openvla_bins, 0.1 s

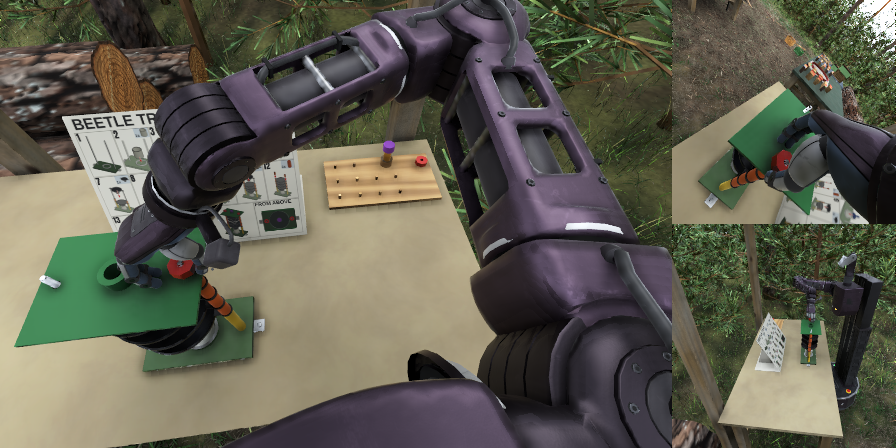R -189 57 368, -1 54 84, -98 17 -12, 40, tips 12 14 104, 20 65 105, 5 67 105, -8 33 55, -18 33 50. Base. Camera 631, 0 -55 -84

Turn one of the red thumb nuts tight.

128 128 129 128 128 128 126 128 128 128 128 128 128 128 128 128 128 128 128 128 128 128 128 128 128
